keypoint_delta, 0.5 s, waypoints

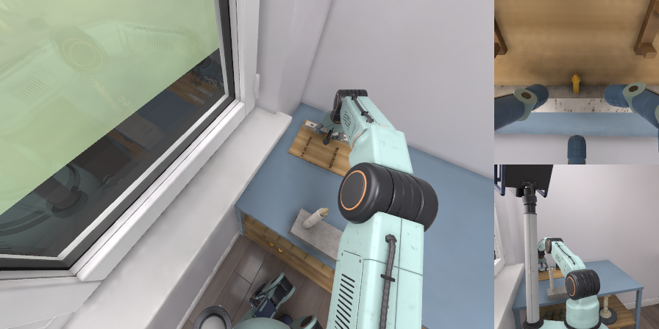R 351 604 515, 19 92 35, -53 -20 82, 55, tips 0 -36 147, 31 18 146, -31 18 146. Base. Head 54 60. Camera 656, 0 87 50, 100 0 0

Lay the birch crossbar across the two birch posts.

R507526511502502495497500503t500501499i500500500m500500500 B500500500
